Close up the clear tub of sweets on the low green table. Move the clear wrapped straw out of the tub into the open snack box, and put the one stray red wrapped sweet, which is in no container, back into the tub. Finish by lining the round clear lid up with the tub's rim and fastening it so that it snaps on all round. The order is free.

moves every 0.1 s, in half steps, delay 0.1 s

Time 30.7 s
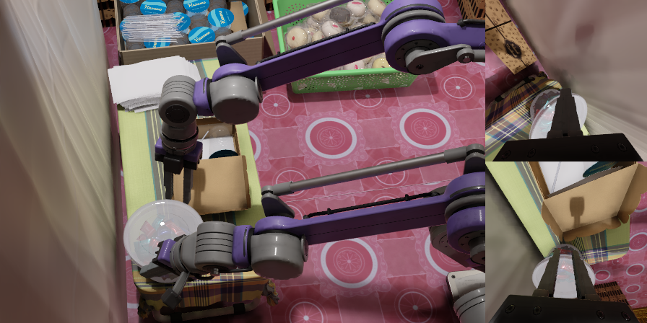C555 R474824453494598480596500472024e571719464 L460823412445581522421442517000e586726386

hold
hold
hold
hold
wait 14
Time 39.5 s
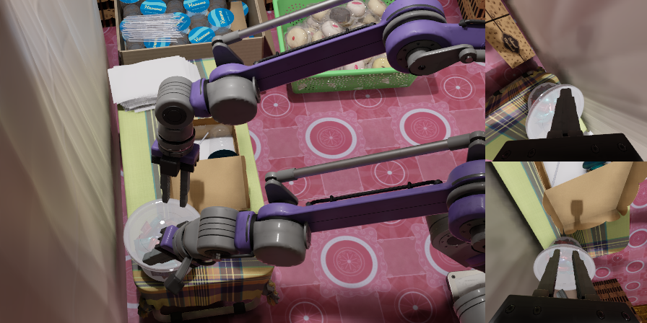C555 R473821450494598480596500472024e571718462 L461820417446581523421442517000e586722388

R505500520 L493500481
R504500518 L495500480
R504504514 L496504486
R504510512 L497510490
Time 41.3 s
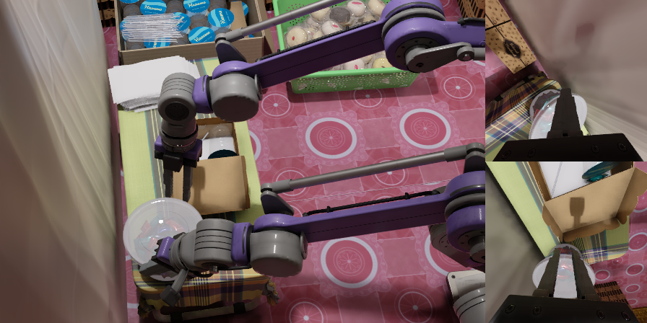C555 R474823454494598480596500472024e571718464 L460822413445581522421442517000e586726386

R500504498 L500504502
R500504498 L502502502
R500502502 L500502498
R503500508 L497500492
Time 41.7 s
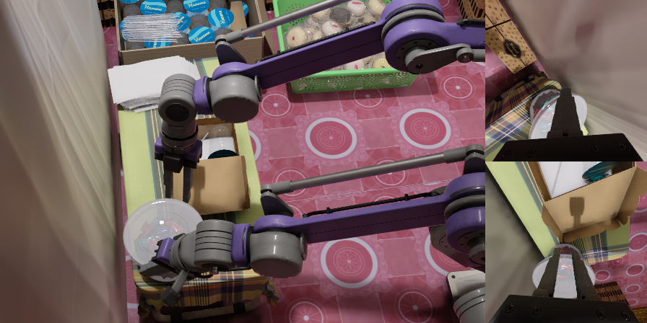C555 R474824454494598480596500472024e571719464 L460823413445581522421442517000e586727386

R504496516 L496496484
R507490519 L497490480
R512482519 L504484483
R518474518 L514476486
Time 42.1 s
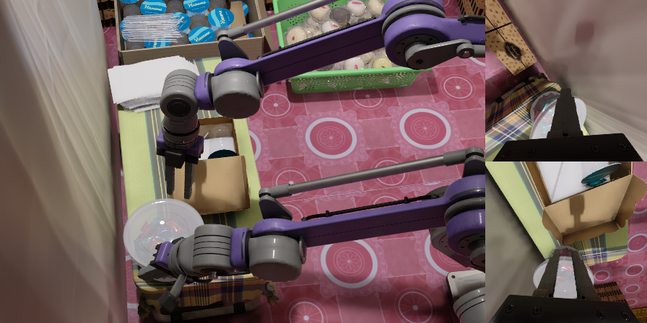C555 R474823456494598480596500472024e571717465 L459822411446581523421442517000e586726385

R527460523 L528462482
R534446530 L537450475
R539436533 L541442473
R541434535 L541442473
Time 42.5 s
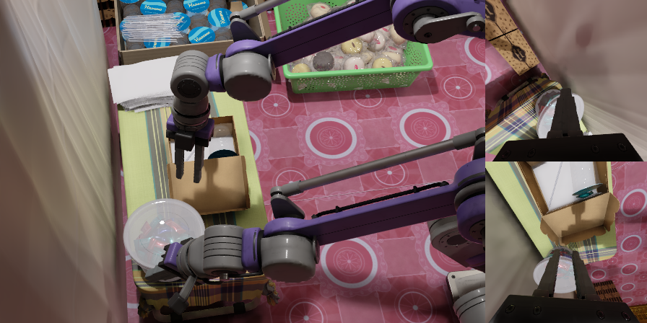C555 R480815461494598480596500472024e573703467 L465814406445581523421441517000e586710383

R541438533 L541444473
R536442532 L537448475
R527456525 L528460482
R520470516 L519474488
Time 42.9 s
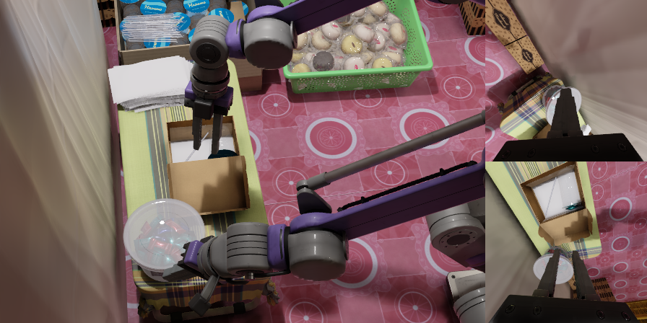C555 R489801469494598480596501472024e579686469 L474802401445581523421441517000e590692379

R509486509 L509488493
R502496504
R500500500 L500500500
hold
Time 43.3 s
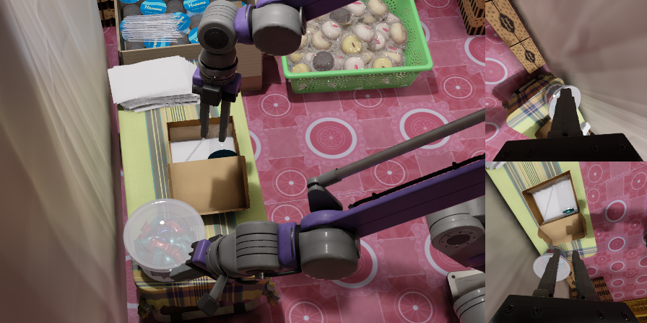C555 R491797471494598480596500472024e581681470 L476798399445581523421442517000e592687378

R500500500500500500540 L500500500500500500540
R500500500500500500540 L500500500500500500540
R500500500500500500540 L500500500500500500540
R500500500500500500540 L500500500500500500540
R500500500500500500535 L500500500500500500540
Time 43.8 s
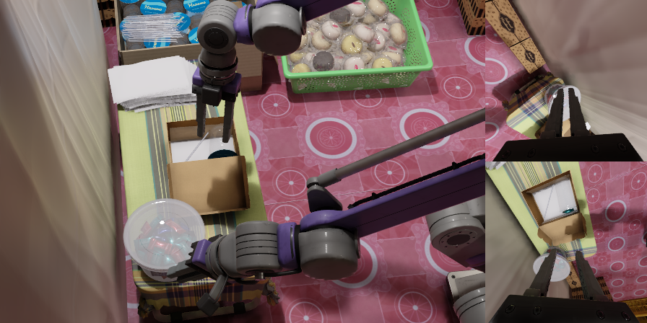C555 R491797471494598480596500472045e581681470 L476798399445581523421442517016e592687378

L500500500500500500540
L500500500500500500535
hold
hold
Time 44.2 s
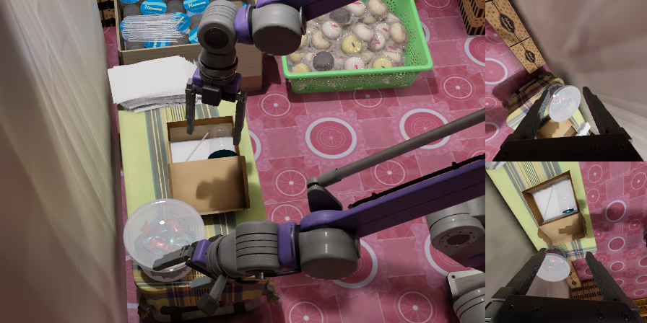C555 R491797471494598480596500472080e581681470 L476798399445581523421442517074e592687378

hold
hold
hold
hold
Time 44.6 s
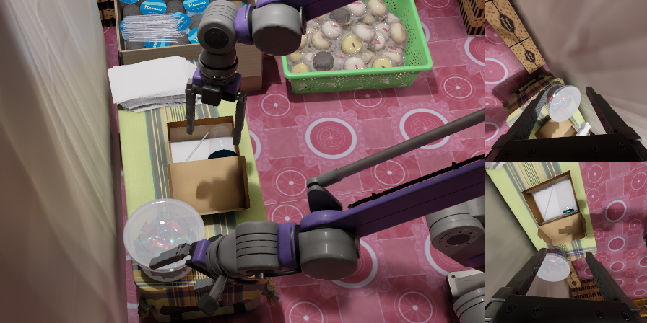C555 R491797471494598480596500472080e581681470 L476798399445581523421442517080e592687378

hold
hold
hold
hold
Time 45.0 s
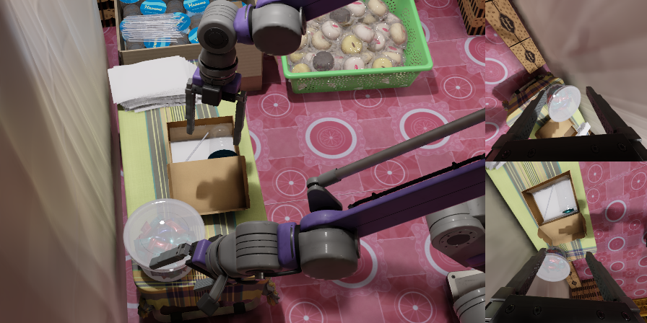C555 R491797471494598480596500472080e581681470 L476798399445581523421442517080e592687378

done
